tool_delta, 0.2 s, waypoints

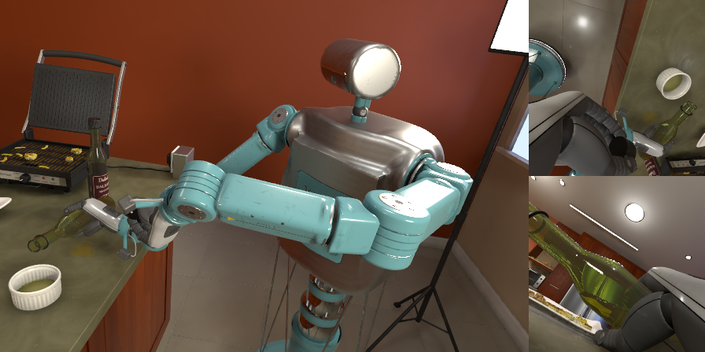R -423 509 730, -87 48 -7, -49 -85 19, 0, tips 20 26 125, 20 43 108, 4 37 103. L -198 349 564, -75 9 66, -18 -98 -6, 24, tips 15 -26 124, 20 -64 125, 4 -65 125. Camera 580, 5 39 92, 99 -14 0

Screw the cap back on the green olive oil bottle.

R500501499501500500500t502523495i501486490m499491484 L500500500500500500485t502469489i499521492m501511495
